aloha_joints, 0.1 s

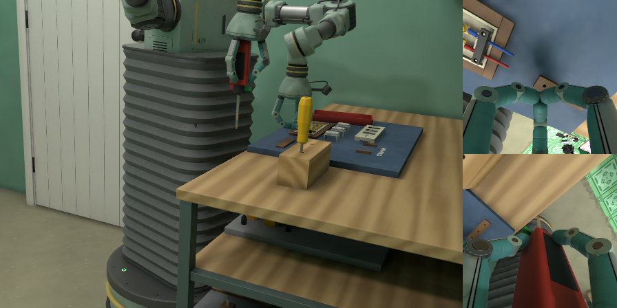R joints 112 46 -104 104 -111 112 -19, 470 -254 1017, -5 -4 -100, -78 -62 6, 37, tips 0 -23 144, 25 12 146, -27 11 146. L joints 94 10 -107 97 -114 87 49, 458 -11 855, 0 0 -100, 98 -19 0, 3, tips 0 10 132, 8 -5 132, -9 -4 133. Torso joints 332. Base. Camera 1322 -1196 1180, -65 71 -27, 72 69 6
[1.636, 0.182, -1.862, 1.696, -1.993, 1.527, 0.862, 0.02, 0.000, 0.010, 0.132, 0.008, -0.005, 0.132, -0.009, -0.004, 0.133, 1.963, 0.799, -1.813, 1.821, -1.930, 1.962, -0.332, 0.26, 0.000, -0.023, 0.144, 0.025, 0.012, 0.146, -0.027, 0.011, 0.146, 0.332, 0.000, 0.000, 0.000]

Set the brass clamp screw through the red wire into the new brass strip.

[1.645, 0.282, -1.877, 1.814, -2.016, 1.516, 0.886, 0.00, 0.000, 0.002, 0.126, -0.002, 0.001, 0.124, 0.001, 0.001, 0.125, 1.965, 0.798, -1.812, 1.821, -1.929, 1.965, -0.332, 0.16, -0.001, 0.001, 0.132, -0.011, -0.006, 0.123, 0.012, -0.007, 0.121, 0.332, 0.000, 0.000, 0.000]
